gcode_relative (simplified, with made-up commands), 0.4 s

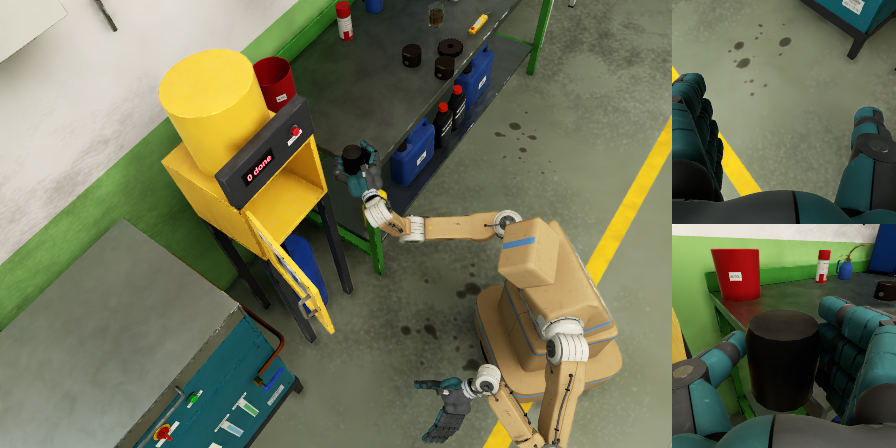R 673 -514 1015, 12 -99 -2, -99 -12 0, 72, tips 0 -51 180, 43 46 183, 14 46 183, -14 47 183, -43 47 183. L 623 293 566, 75 7 -66, 2 -100 -7, 156, tips 0 97 180, 43 -93 183, 14 -93 183, -14 -93 183, -43 -93 183. Camera 756 639 2388, 2 -55 -84, -97 18 -14

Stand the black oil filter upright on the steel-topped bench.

T1 G91 G1 X-45.1 Y-79.5 Z1.4 A0.0 B0.1 C-9.8 S57.6
T2 G91 G1 X0.1 Y-0.6 Z0.1
